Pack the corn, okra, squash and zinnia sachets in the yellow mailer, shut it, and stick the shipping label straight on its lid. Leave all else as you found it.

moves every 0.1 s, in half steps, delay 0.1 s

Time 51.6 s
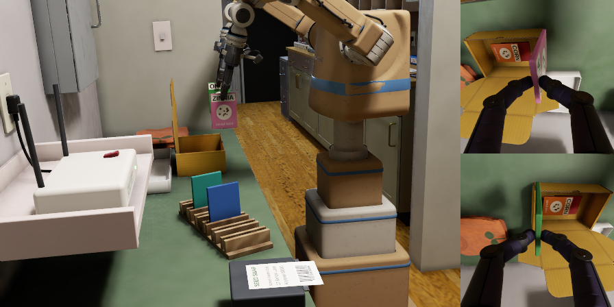C515 R488558688474595484511487401004t500490647i500511647e525484749 L492558623472595512503513401003t500509647i500489648e538484568

hold
hold
L499500504502500500500
L478514528510498500500
L456530552518498500500
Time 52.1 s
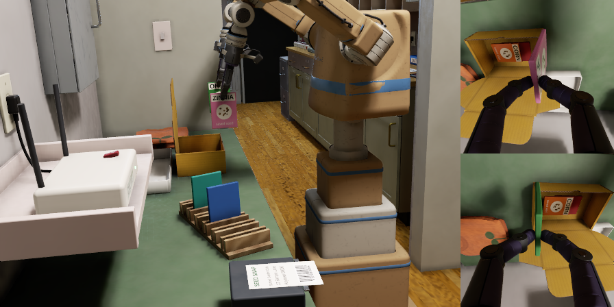C515 R488558688474595484511487401004t500490647i500511647e525484749 L492559623472595512503514401003t500509647i500489648e538484568

L446540564521498498500
L443540568523498499500
L443540568524498501500
L447542567524498501500
L454548564524496501500
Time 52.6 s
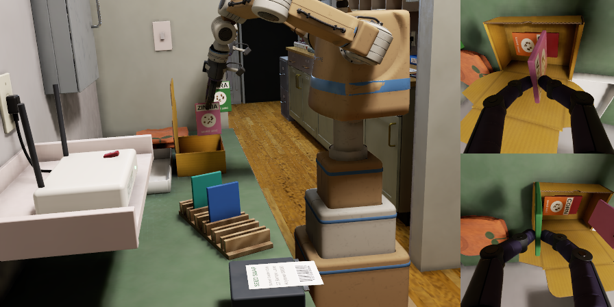C515 R488558688474595484511487401004t500490647i500511647e525484749 L477570642473591531506533406003t500509647i500489648e526499577

L463556560524498503500
L477566552522498503500e478566516
L488574547520500502500e483564513
L495574536520500504500e487570501
L499572524522500504500
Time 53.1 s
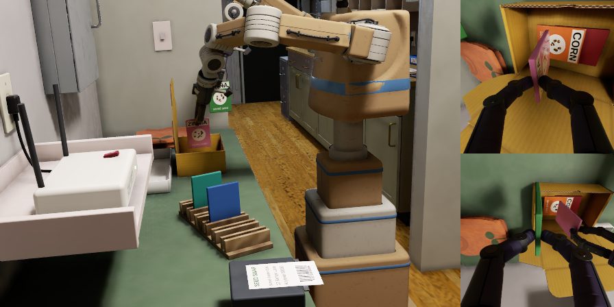C515 R488558688474595484511487401004t500490647i500511647e525484749 L469585655473585545507549413003t500509647i500489648e522512581

L502568502524498503500
L503560484524498503500
L504550472516500501500
L506534471
L506518481502500500500
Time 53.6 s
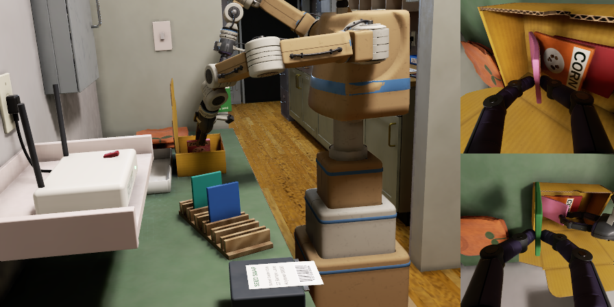C515 R488558688474595484511487401004t500490647i500511647e525484749 L469602656471575560506564423003t500509647i500490648e522530573

hold
L502498500
hold
L502500498
L503512495498500500500t500496497i500507497
